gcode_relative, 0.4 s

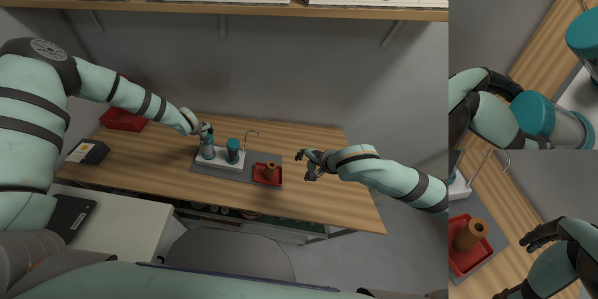R 384 -234 214, 0 0 -100, 99 14 0, 67, tips 12 -1 104, 18 78 106, 4 79 105. L 523 133 167, 0 1 -100, -95 31 0, 51, tips 13 -7 105, 18 -71 105, 3 -71 105. Base. Head 6 50. Camera 89 7 666, 61 7 -79, 10 -99 0

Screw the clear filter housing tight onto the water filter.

T1 G91 G1 X-0.2 Y0.3 Z0.2 A0.0 B0.0 C0.0 S66.3
T2 G91 G1 X0.5 Y-0.7 Z0.1 A-0.1 B0.1 C-45.2 S36.0
T2 M100 (thumb) -0.1 1.5 -0.2
T2 M100 (index) -0.4 -1.0 -0.1
